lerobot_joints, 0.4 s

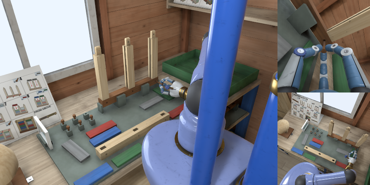R joints 58 75 7 99 -58 -74 62, 563 -320 851, 99 1 -11, 7 -87 49, 9, tips 0 -12 146, 11 6 146, -11 6 146. Torso joints 580. Base. Camera -272 500 1519, 67 -52 -53, -63 -78 -3
{"j1.pos": 57.9, "j2.pos": 74.6, "j3.pos": 6.9, "j4.pos": 98.7, "j5.pos": -57.6, "j6.pos": -74.2, "j7.pos": 62.3, "grip.pos": 6, "thumb_x.pos": 0.0, "thumb_y.pos": -12.2, "thumb_z.pos": 145.9, "index_x.pos": 11.0, "index_y.pos": 6.5, "index_z.pos": 145.7, "middle_x.pos": -11.2, "middle_y.pos": 6.0, "middle_z.pos": 145.9, "t1.pos": 580.3, "forward.pos": 0.0, "left.pos": 0.0, "turn_left.pos": 0.0}

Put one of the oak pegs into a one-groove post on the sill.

{"j1.pos": 57.7, "j2.pos": 74.7, "j3.pos": 7.0, "j4.pos": 98.3, "j5.pos": -57.3, "j6.pos": -73.9, "j7.pos": 62.4, "grip.pos": 0, "thumb_x.pos": 0.0, "thumb_y.pos": 0.2, "thumb_z.pos": 139.4, "index_x.pos": -3.5, "index_y.pos": -1.5, "index_z.pos": 137.1, "middle_x.pos": 3.9, "middle_y.pos": -3.6, "middle_z.pos": 136.0, "t1.pos": 580.3, "forward.pos": 0.1, "left.pos": 0.0, "turn_left.pos": 0.0}
